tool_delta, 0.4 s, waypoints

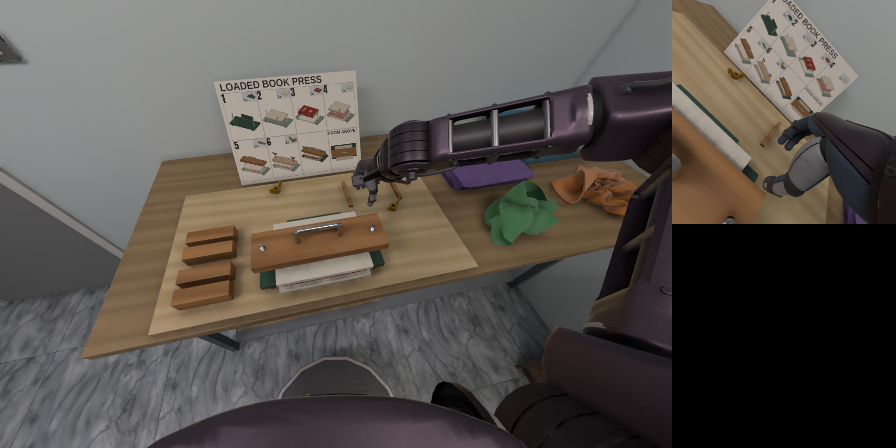R 67 368 370, 0 100 0, -30 0 96, 44, tips 12 11 104, 20 67 105, 6 67 105, -8 34 56, -18 33 50. Base. Camera 529, 0 80 61, 100 0 0

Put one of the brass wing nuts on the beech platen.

R371554596500500492501t500500500i500500500m500500500l500500500 B500500500
